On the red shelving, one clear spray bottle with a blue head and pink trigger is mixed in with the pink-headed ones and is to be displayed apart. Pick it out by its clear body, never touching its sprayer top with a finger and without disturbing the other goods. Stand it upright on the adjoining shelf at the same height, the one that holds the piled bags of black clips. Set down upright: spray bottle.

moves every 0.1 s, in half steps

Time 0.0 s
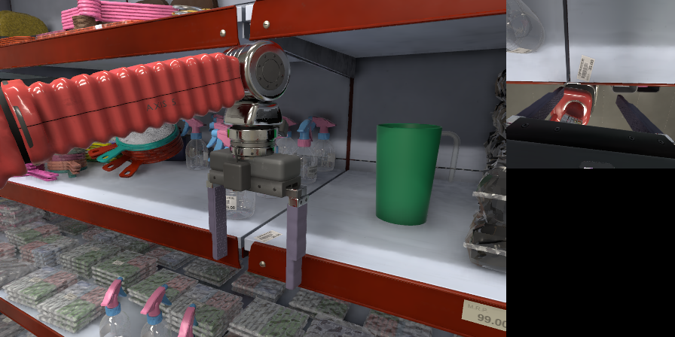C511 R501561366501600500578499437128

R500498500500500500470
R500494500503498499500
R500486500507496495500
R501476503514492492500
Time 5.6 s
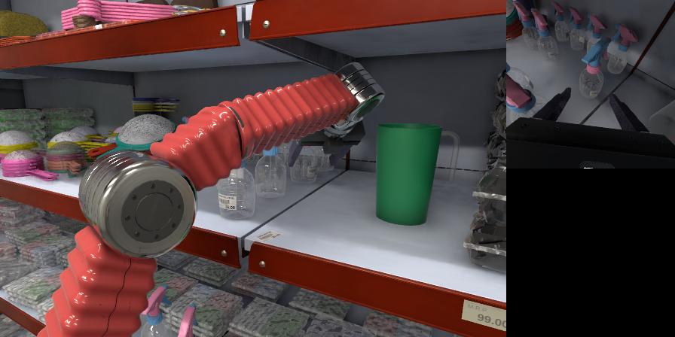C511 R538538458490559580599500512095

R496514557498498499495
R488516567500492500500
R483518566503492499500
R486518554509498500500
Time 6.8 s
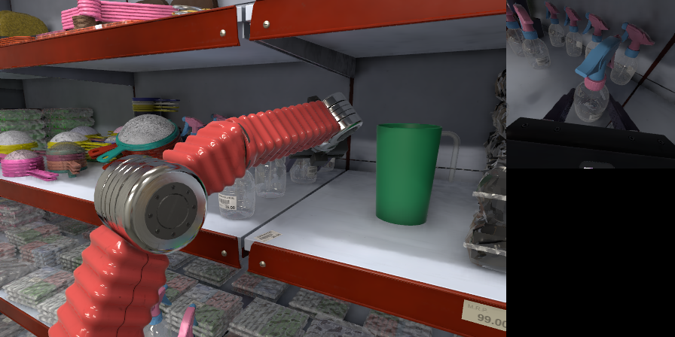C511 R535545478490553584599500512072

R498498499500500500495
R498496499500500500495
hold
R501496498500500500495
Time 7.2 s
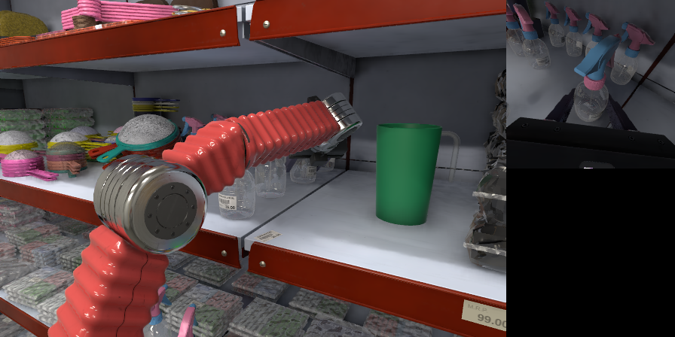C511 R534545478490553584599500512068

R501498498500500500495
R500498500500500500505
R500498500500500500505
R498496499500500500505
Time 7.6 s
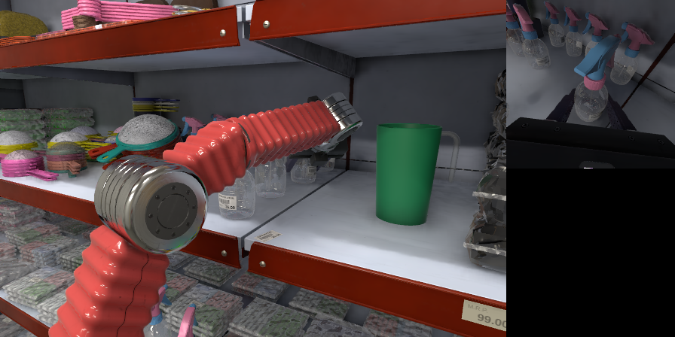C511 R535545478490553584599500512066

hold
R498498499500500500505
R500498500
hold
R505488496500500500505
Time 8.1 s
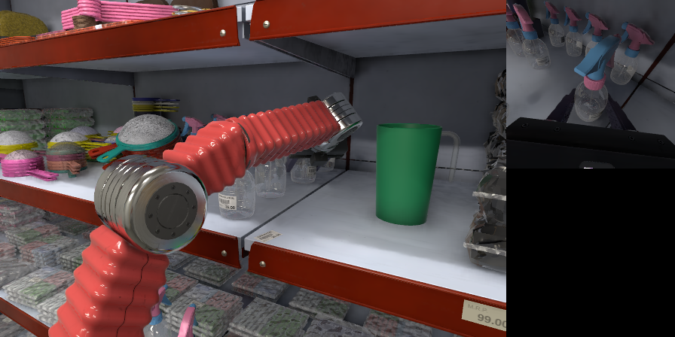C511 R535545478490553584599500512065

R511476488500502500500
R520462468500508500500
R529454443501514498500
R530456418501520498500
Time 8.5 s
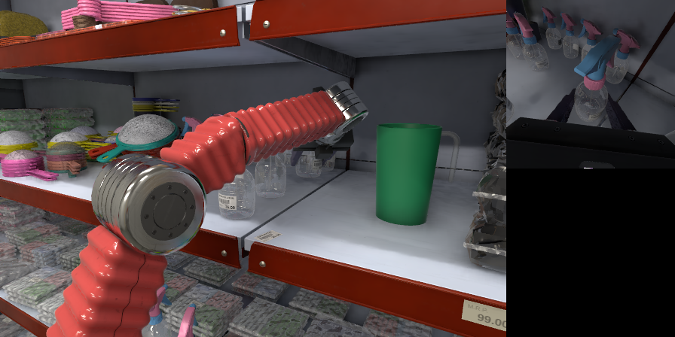C511 R537540473493553585600500508065

R525466397500526500500
R512478385500530500500
R503486380498532499500
R496494381498534499500
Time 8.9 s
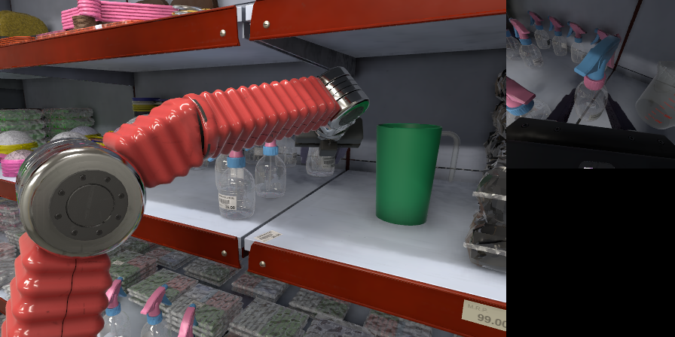C511 R542535453509552585599500490065

R492498379497534501500
R489500380497534501500
R488500379497534501500
R487502380497534501500
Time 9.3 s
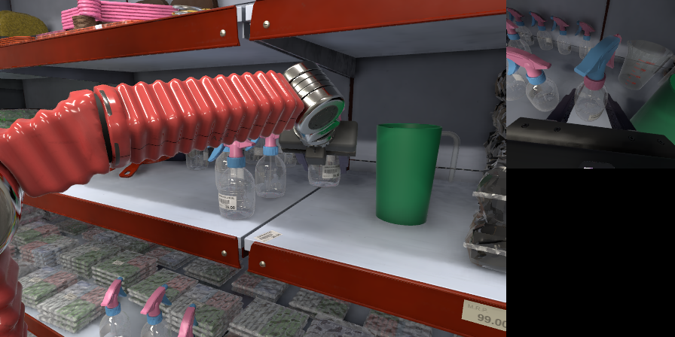C511 R540535429528552581594500467065

R485504379497536501500
R487510380497536501500
R486512378498538499500
R487518387497536501500
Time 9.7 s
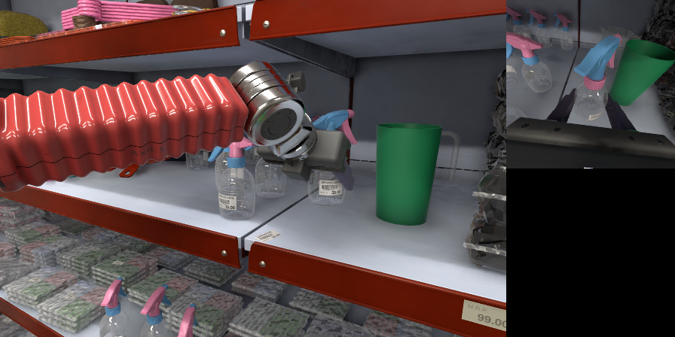C511 R537537401549552570582500442065

R490522403497534501500
R493526430497528501500
R497522457500520500500
R498516478500512500500
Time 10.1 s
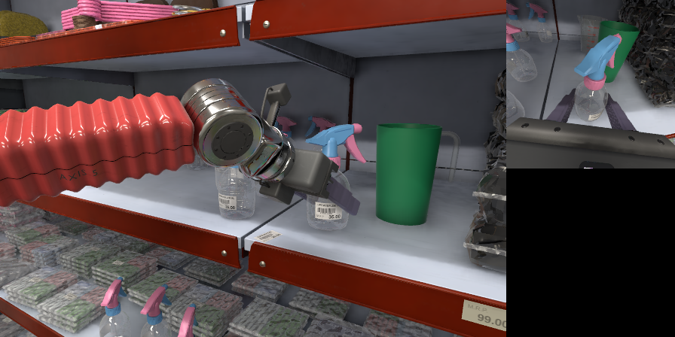C511 R535542386562552559569500427065

R500508491
hold
hold
hold
R500500500
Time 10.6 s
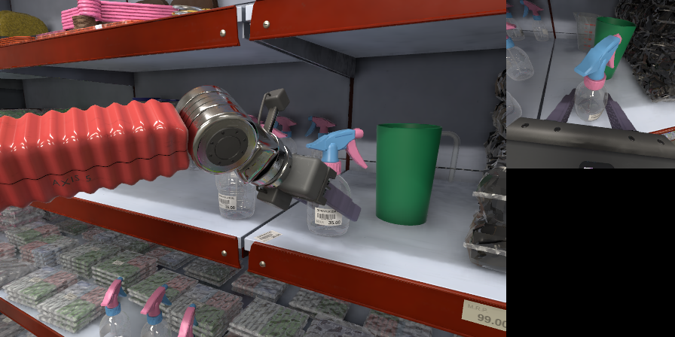C511 R535543385563552557567500426065

R500504500
R500508500
R500510500499502502500
R500510500
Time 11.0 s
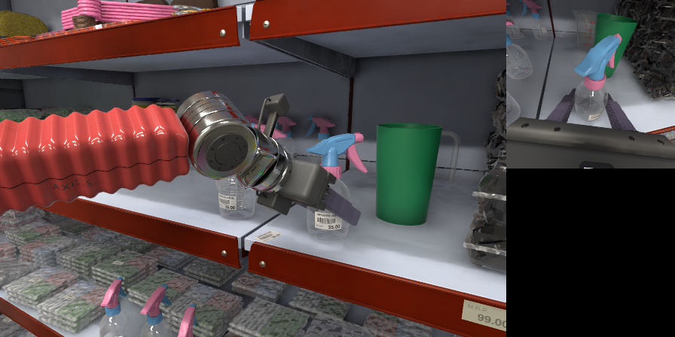C511 R535545385564553556566500425065

R500508500500500500500
R500508500
R500498500
hold
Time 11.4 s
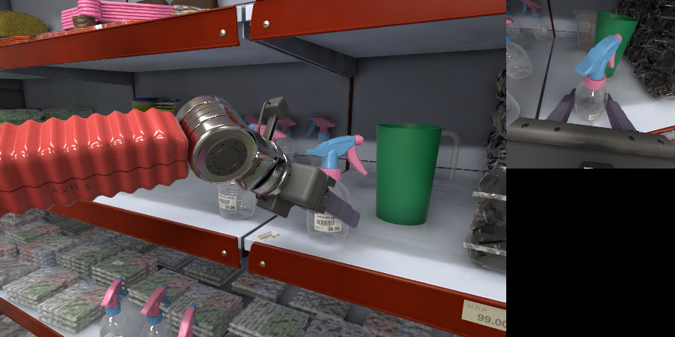C511 R535545385564552557567500425065

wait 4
R500498500500500500528
hold
hold
hold
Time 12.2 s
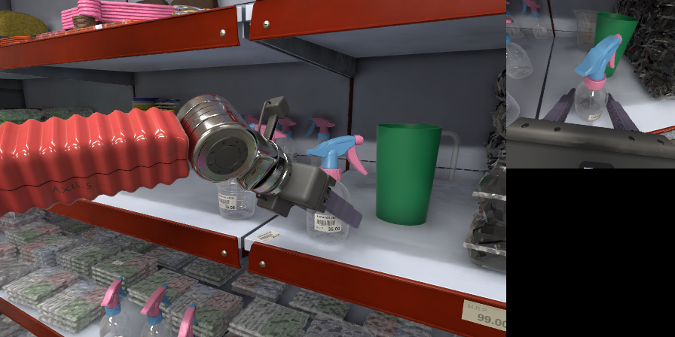C511 R535545385564552557567500425076

hold
hold
hold
hold
R497496496
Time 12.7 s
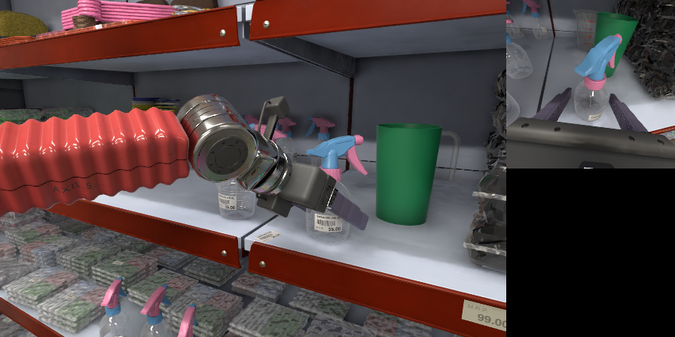C511 R535545385563552557567500425093

R488488489500502500500
R477478480
R461464467500504500500
R450456458499504502500
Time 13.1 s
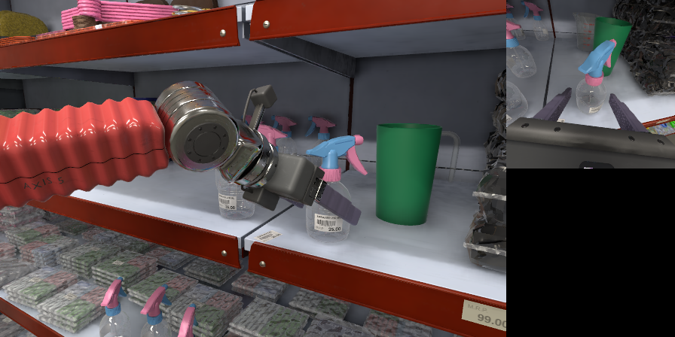C511 R529541380565552556565500424093

R444452453
R450456454
R463466463500496500500
R478478478
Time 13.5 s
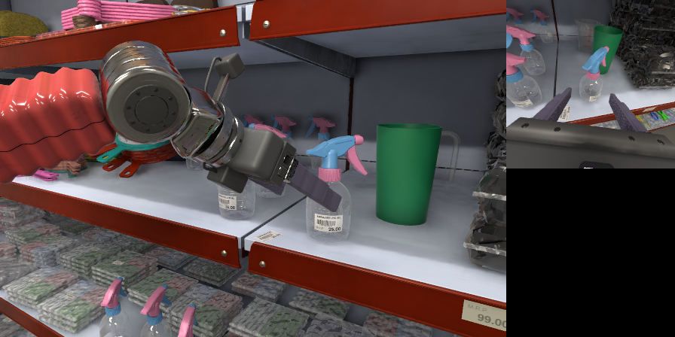C511 R520533371564553556566500425093

hold
hold
hold
hold
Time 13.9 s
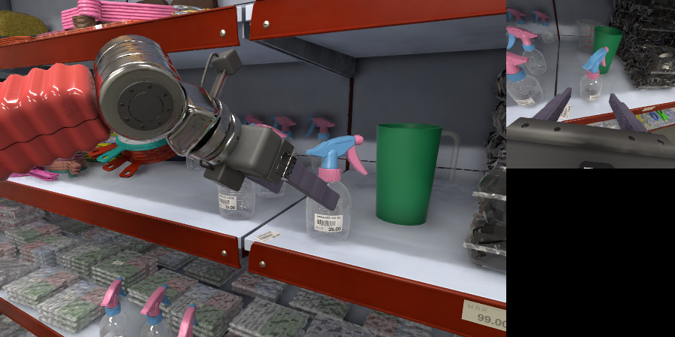C511 R519533371564553556566500425093

hold
hold
hold
hold
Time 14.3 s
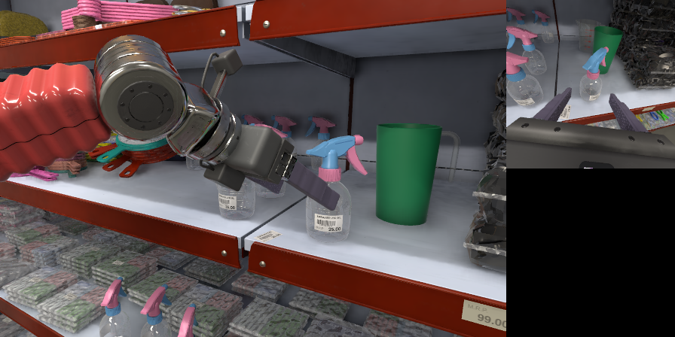C511 R519533371564553556566500425093

hold
hold
hold
hold
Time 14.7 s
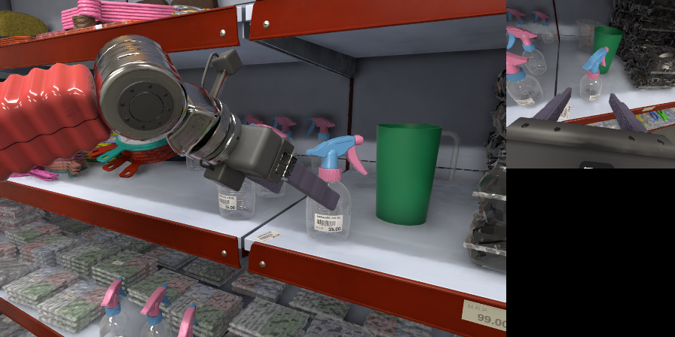C511 R519533371564553556566500425093

done
